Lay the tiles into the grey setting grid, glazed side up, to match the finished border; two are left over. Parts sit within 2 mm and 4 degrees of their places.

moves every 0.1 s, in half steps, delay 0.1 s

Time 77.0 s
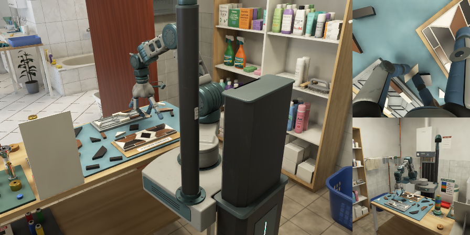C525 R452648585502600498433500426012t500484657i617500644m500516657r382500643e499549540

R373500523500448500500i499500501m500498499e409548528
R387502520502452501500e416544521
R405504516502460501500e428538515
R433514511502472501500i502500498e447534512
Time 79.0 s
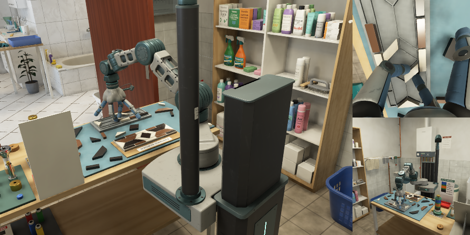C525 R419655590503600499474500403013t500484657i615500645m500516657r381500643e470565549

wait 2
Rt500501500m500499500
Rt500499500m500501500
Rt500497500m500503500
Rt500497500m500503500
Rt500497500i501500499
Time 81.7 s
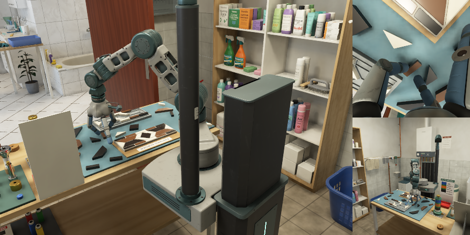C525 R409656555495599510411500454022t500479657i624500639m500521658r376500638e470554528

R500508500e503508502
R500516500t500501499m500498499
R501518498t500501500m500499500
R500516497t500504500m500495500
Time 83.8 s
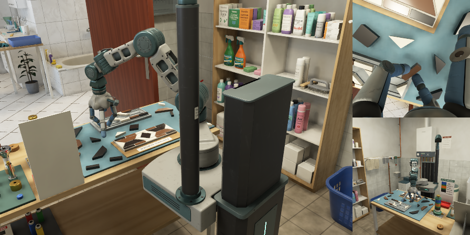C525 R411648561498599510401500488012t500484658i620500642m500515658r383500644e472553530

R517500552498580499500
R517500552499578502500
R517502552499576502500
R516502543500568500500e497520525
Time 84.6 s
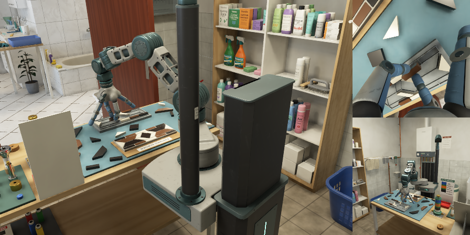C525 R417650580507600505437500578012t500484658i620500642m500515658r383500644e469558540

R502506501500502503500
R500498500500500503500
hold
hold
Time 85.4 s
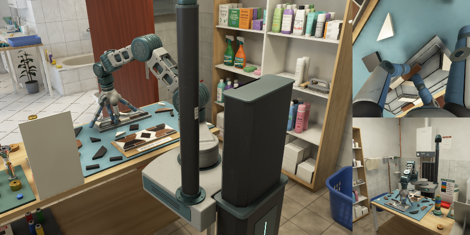C525 R417654581506600505442500581012t500484658i620500642m500515658r383500644e468560541

R500508500
R500506500
R502502501
hold
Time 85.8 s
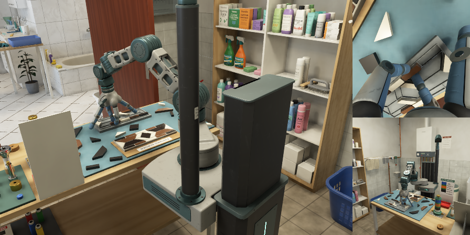C525 R417656581506600505442500581012t500484657i620500642m500515658r383500644e468561541

hold
hold
Rm500498499
Rt500501500m500499500
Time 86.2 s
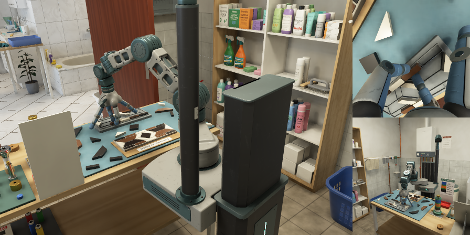C525 R417656581506600505442500581012t500484657i620500642m500515658r383500644e468560542

Rt500499500m500501500
Rt500497500m500503500
Rt500495500m500504500
Rt500497500i501500500m500505500r499500499
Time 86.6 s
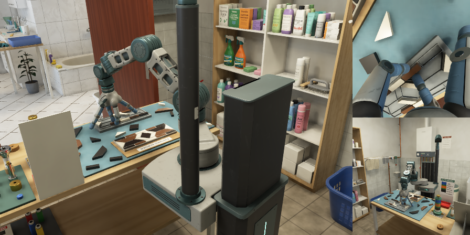C525 R417656581506600505442500581016t500482658i620500642m500517658r383500644e468560542

Rt500499500i502500498m500503500r496500497
Ri503500497r494500495
R500498500i503500497
R500488500m500500499r497500497
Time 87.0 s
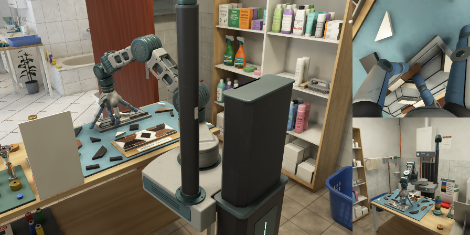C525 R418656581506600505442500581022t500480658i622500640m500520658r379500641e468560542

R501474498t500499500i502500498m500501499r498500498
R502466487500502500500
R505468472498506499500
R508480447498508499500r499500499
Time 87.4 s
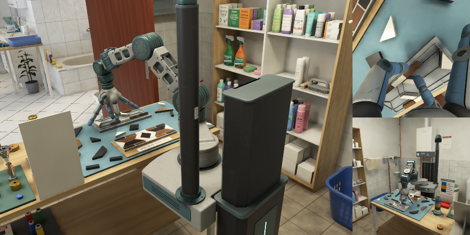C525 R418650579506600505443500582023t500479658i624500638m500521657r377500639e469558540

R515492424499512502500
R518498400498516503500
R521500385498518503500
R521500377498518503500
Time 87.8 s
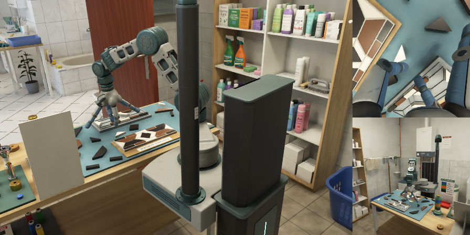C525 R421649562505600503451500587023t500479658i624500638m500521657r376500638e475552533

R522500376498520503500
R524498377496520502500
R522498376496518502500
R522500376498518503500
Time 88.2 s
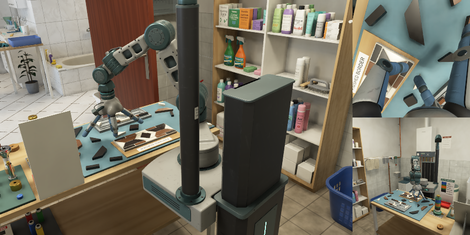C525 R426649536503600502464499593023t500479658i624500638m500521657r376500638e483545523

R522504380498518503500
R519514393498516503500
R514526412497514500500
R511532437497510500500e490506486
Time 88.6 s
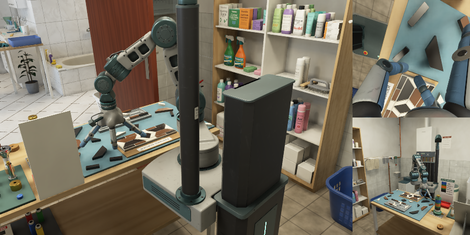C525 R431651512501600501476499597023t500479658i624500638m500521657r376500638e488542515

R508530461497506500500e491510489
R504518483
hold
hold
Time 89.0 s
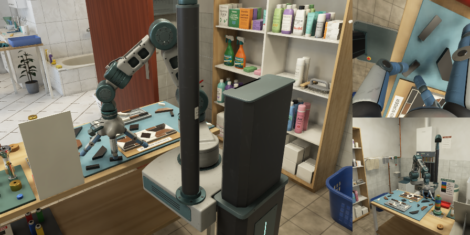C525 R432656504501600500480500598023t500479658i624500638m500521657r376500638e486543512

hold
R501508498
R501516498t500501500
R501518498502500501500t500503499i498500501m500497499r501500501
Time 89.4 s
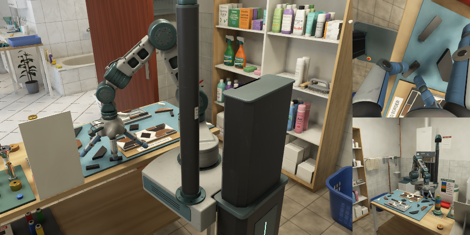C525 R432657504500600500480500598023t500479658i624500638m500521657r376500638e485543512

R500514500t500505500i500500499m500496500r500500499
R500508500t500505500i501500499
Rt500504500i501500499m500497500r499500499
Rt500505500m500496500
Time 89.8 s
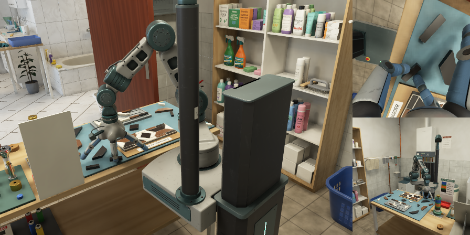C525 R432659504500600500480500598015t500484658i624500638m500518657r377500638e484544512

Rt500505500m500496500
Rt500501499m500498499r501500501
Rt500501498i498500502m500498498r504500504
R500498500m500497498r506500505
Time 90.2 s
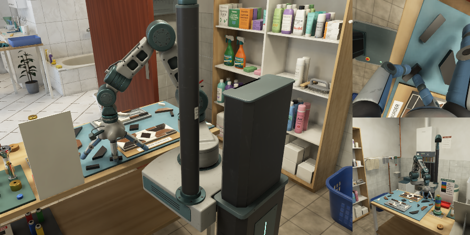C525 R432659504500600500480500598012t500486658i624500638m500517658r376500638e484544512

R500492500t500503499i497500503m500496498
R500482500i496500504m500496499
R499474502i495500504r503500502
R496468512500498500500
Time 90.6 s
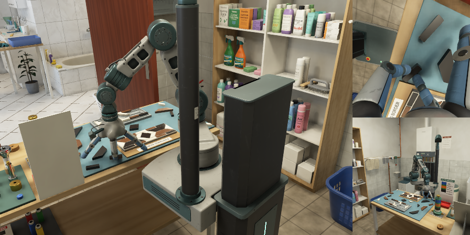C525 R432657504500600500480500598012t500486657i620500642m500517657r382500643e485543512

R491464526498496499500
R484466547498492499500i498500501r501500501
R474472570501488498500
R468486590501484498500
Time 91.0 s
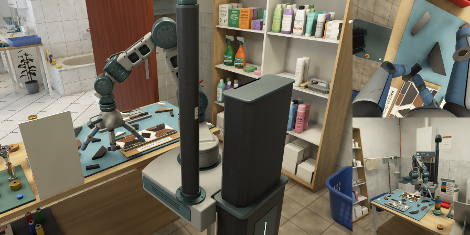C525 R430650511500600500476500597012t500486657i616500644m500517658r384500644e488542514

R463496604501482498500
R460500611501480498500
R460500611501480498500
R460500611503480500500
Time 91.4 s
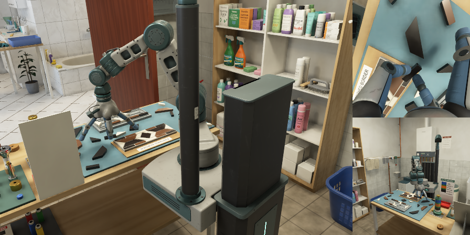C525 R421648533502600500463501593012t500486657i615500645m500517658r384500645e482545520

R460500611503482500500
R459500609503482500500
R461502607503482500500
R466502596502482501500e463542545
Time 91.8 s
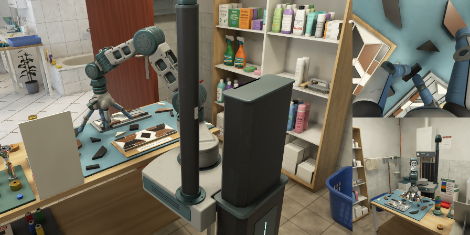C525 R413648557503600501450501587012t500486657i615500645m500517658r384500645e472551530

R472504581500486500500
R481514555503490500500
R485524531503494500500
R492518514
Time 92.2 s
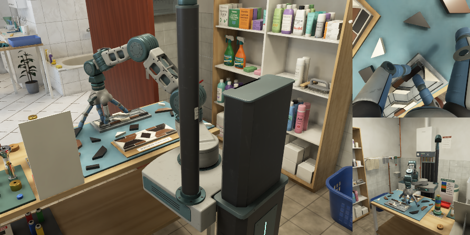C525 R407651572503600501442501581012t500486657i615500645m500517658r384500645e465559538

hold
R500500500
hold
hold
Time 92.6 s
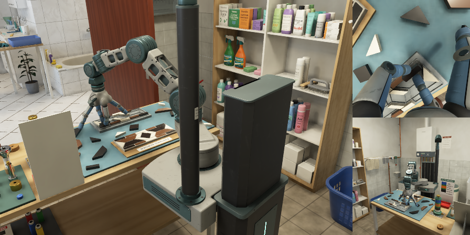C525 R407652573503600502442500581012t500486657i615500645m500517658r384500645e463561539

R501506498
R501512498
R501514498
R500512500
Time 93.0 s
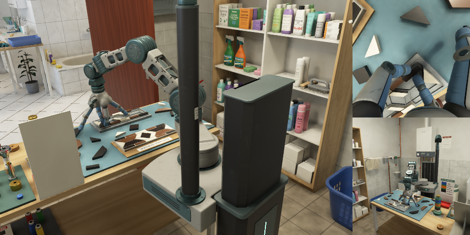C525 R407654573503600502442500581012t500486657i615500645m500517658r384500645e463561539

R500508500
R500506500
hold
R498500499
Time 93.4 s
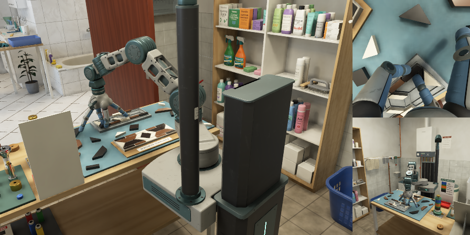C525 R407656573503600502442500581011t500486657i615500645m500517658r384500645e462562539

hold
hold
hold
R500494500
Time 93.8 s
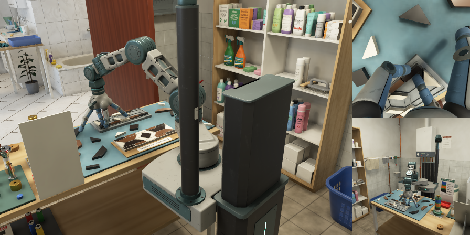C525 R406655573503600502442500581012t500486657i615500645m500517658r384500645e462562539

R500488500
R500490500
hold
hold
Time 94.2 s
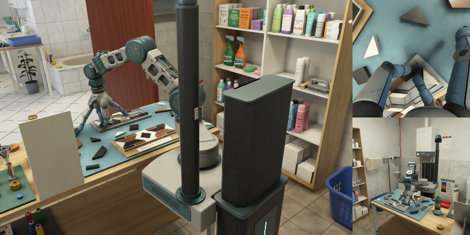C525 R406654573503600502442500581012t500486657i615500645m500517658r384500645e463561539

R502502501
R502506501
R502508501499502502500
R500508500
hold
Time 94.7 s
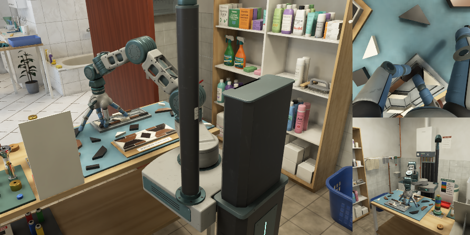C525 R407655573502600501442500582012t500486657i615500645m500517658r384500645e463561539

R498502499
hold
hold
hold
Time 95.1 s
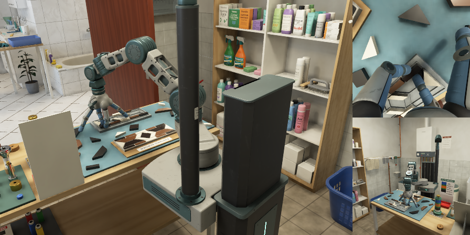C525 R406656573502600501442500582012t500486657i615500645m500517658r384500645e463562539

Rt500501500m500498499
Rt500501500m500501500
Rt500498500m500502500
Rt500496500m500504500
hold
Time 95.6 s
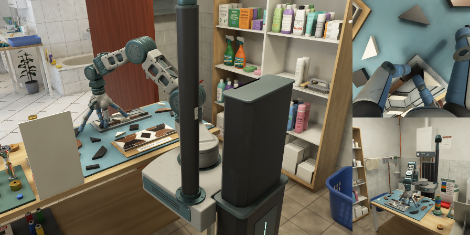C525 R406656573502600501442500582013t500486658i615500645m500518658r384500645e463562539

Rt500497500m500502500
Rt500497500i504500497r496500497
Ri506500496m500499500r494500495
R500492500r494500495
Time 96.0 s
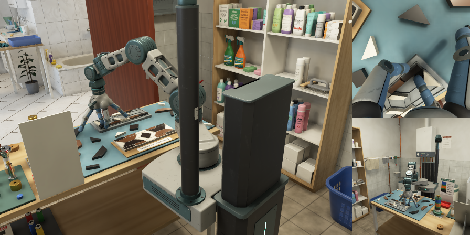C525 R406656573502600501442500582021t500481658i616500644m500521658r383500644e463562539

R500480500i505500496r495500496
R502470494500496500500t500489500m500511500
R507466483500492500500t500481500m500519500
R512472462500484500500
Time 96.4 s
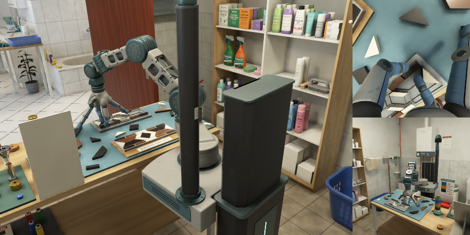C525 R406652572502600501442500581026t500477658i623500639m500522658r377500639e464560538

R520486441500474500500i501500499
R524496419499464502500
R526500401497458500500
R523500391497454500500
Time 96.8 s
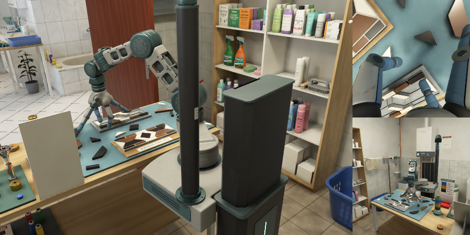C525 R410648561501600502428499569058t500461658i624500638m500539658r376500638e470554532

R518500388497452500500
R516500388497452500500
R511500388497452500500
R504500387496452499500
